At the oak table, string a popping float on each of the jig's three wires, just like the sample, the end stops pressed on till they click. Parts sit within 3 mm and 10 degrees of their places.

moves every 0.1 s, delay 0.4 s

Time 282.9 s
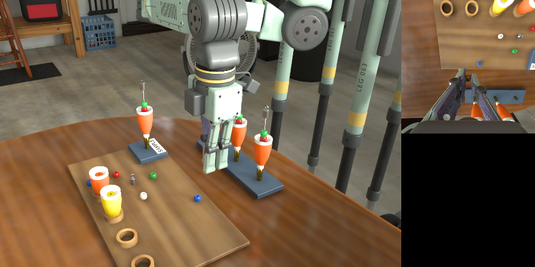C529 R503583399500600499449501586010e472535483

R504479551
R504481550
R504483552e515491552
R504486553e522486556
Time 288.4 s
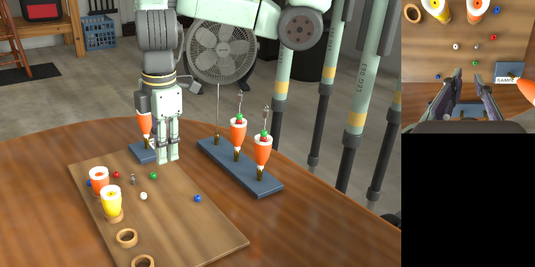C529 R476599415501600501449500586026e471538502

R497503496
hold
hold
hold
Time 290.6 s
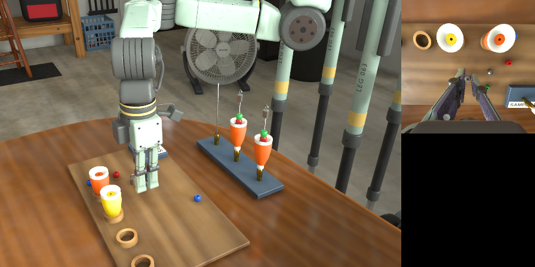C529 R471602406500600500450500586012e470538497

R526469536
R527471537
R529474538
R529476538
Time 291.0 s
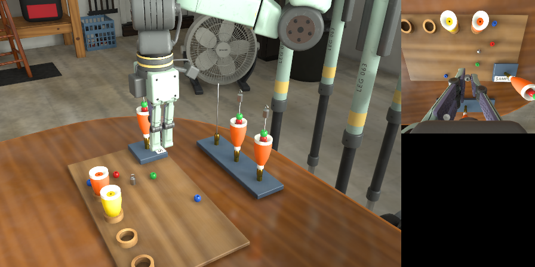C529 R480584418500600499449500586012e473529510

R530478540
R530481540
R527488536
R522494529
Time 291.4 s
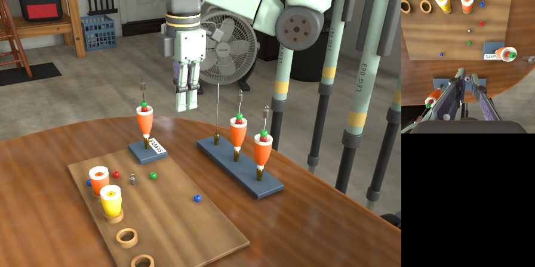C529 R492572434499600499449500586012e479524524

R514499519
R508502510
R504503505
hold
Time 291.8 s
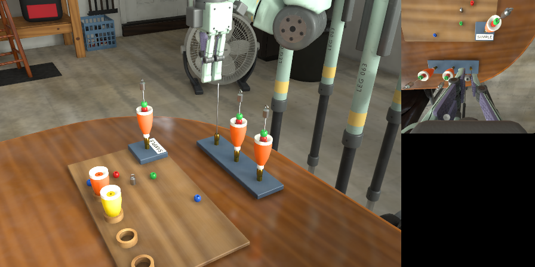C529 R504565450499600499449500586012e485523537

hold
hold
R501507500
R501513500
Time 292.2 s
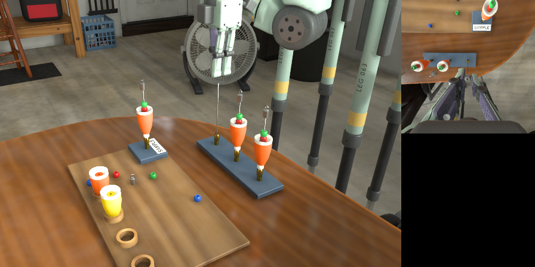C529 R507565454500600500449500586012e485524540

R500513500
R500511500
R500513501e501502502
R500517501
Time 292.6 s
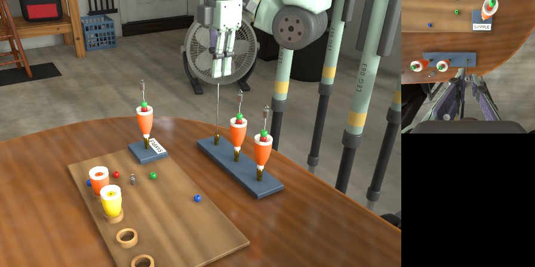C529 R507567454500600500449500586012e485526540

R500522500
R500527500
R500529500
R500528500
